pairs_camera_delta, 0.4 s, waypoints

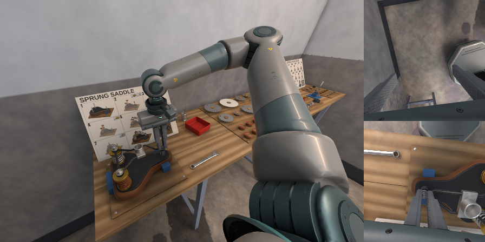R -83 100 531, 0 82 57, -88 28 -40, 12. L -588 322 64, 0 82 57, 87 -28 40, 128. Base. Head -38 35. Camera 489, 0 -82 -57

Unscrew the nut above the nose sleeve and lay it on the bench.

R: position x=+0 y=+0 z=+1 rotation rx=-0.2 ry=-49.3 rz=-34.2 grip=-12 | L: position x=+0 y=+0 z=+0 | base forward=+0 left=+0 turn_left=+0.0 | head pan=+0.1 tilt=+0.0
